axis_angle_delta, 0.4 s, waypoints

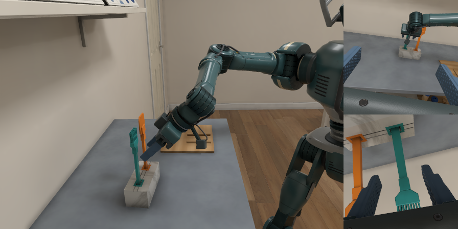R 682 -284 176, 46 -54 -70, 76 65 -1, 60. L 382 169 364, 65 -75 -14, -76 -65 -6, 110. Base. Camera 1025 264 534, -58 -73 -37, -77 63 -5

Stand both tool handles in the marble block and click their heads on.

right position: -5.3 6.0 1.5; rotation: -0.01 0.43 -0.90 0.1
left position: 0.0 0.0 0.0
base: 0.0 0.0 0.0
